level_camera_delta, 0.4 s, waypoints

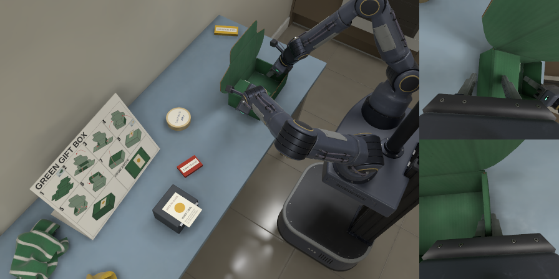R 270 1255 1132, -37 90 24, 54 0 84, 9. L 138 1194 930, -9 82 57, 48 -47 74, 58. Base. Camera 1284, 0 85 53, 100 0 0

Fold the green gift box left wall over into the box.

R499501499500499500496 L513505518475498524496 B500500500
